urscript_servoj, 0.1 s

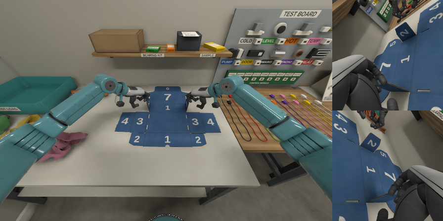R joints 70 34 -51 82 67 -59 -16, 650 -155 881, 16 5 -99, 65 74 14, 19, tips 17 23 107, 17 70 108, 6 43 74. L joints 72 32 -54 80 68 -58 -15, 654 138 883, 16 -5 -99, -64 75 -14, 19, tips 17 -23 107, 17 -70 107, 6 -44 75. Torso joints 229. Base. Head 0 44. Camera 183 0 1287, 72 0 -69, 0 -100 0
servoj([1.2220, 0.5879, -0.8934, 1.4256, 1.1710, -1.0354, -0.2715]) # right
rq_move(206) # right
set_thumb([0.017, 0.023, 0.107]) # right
set_index([0.017, 0.070, 0.108]) # right
set_middle([0.006, 0.043, 0.074]) # right
servoj([1.2573, 0.5544, -0.9365, 1.3938, 1.1789, -1.0174, -0.2663]) # left
rq_move(206) # left
set_thumb([0.017, -0.023, 0.107]) # left
set_index([0.017, -0.070, 0.107]) # left
set_middle([0.006, -0.044, 0.075]) # left
set_torso([0.229])
set_base([0.000, 0.000, 0.0000])
set_head([0.0005, 0.7681])

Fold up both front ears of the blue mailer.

servoj([1.1197, 0.7427, -0.8412, 1.6002, 1.3131, -1.0544, -0.3690]) # right
rq_move(204) # right
set_index([0.017, 0.069, 0.108]) # right
servoj([1.1563, 0.7121, -0.8866, 1.5773, 1.3139, -1.0383, -0.3614]) # left
set_thumb([0.017, -0.023, 0.106]) # left
set_index([0.017, -0.069, 0.108]) # left
set_head([0.0017, 0.7679])
